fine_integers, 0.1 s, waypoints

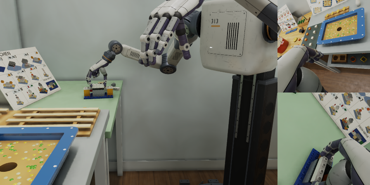R 364 -623 838, -1 -1 -100, 89 -46 -1, 58, tips 15 9 124, 24 82 125, 6 83 125, -10 43 55, -22 42 50. L 592 199 1085, 0 0 -100, -100 0 0, 96, tips 15 12 123, 21 -106 124, 4 -106 125, -13 -107 122, -28 -104 102. Base. Camera 941 592 1150, -55 -79 -26, -82 58 -1
36353,-62271,83807,26824,16297,-236,5810,1493,905,12435,2401,8179,12519,616,8251,12500,-982,4320,5546,-2184,4208,5039,59217,19871,108536,22201,-22208,-2,9600,1501,1197,12309,2112,-10565,12424,396,-10618,12530,-1256,-10691,12154,-2814,-10437,10222,0,0,0

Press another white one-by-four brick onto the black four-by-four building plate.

36306,-62321,83497,26833,16293,-230,4402,1578,2840,12227,2285,7116,12420,617,7281,12316,-993,4345,5530,-2116,4125,5081,59221,19895,108517,22200,-22207,-2,9600,1501,1197,12309,2112,-10565,12424,396,-10618,12530,-1256,-10691,12154,-2814,-10437,10222,1,1,-1
